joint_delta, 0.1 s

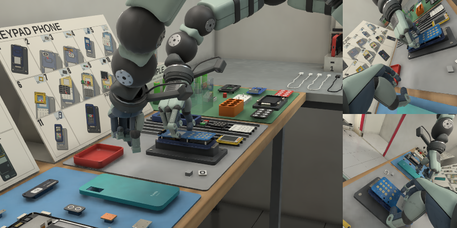R joints 102 12 65 82 31 -33 -90, 458 62 39, -21 0 -98, 0 100 1, 27, tips 13 12 91, 13 66 91, 5 37 57, -8 35 51. L joints 134 3 -22 111 -46 -1 -50, 494 212 53, 0 -1 -100, -71 71 0, 10, tips 14 -24 90, 15 -55 91, 5 -36 63, -8 -34 56. Torso joints 618. Base. Camera 62 909 354, 43 -86 -28, -90 -44 -2

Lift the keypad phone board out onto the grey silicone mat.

R513505504507504493507497t500502500i500497499m500500500r500500500 L500500500500500500500499t500500500i500500500m500500500r500500500
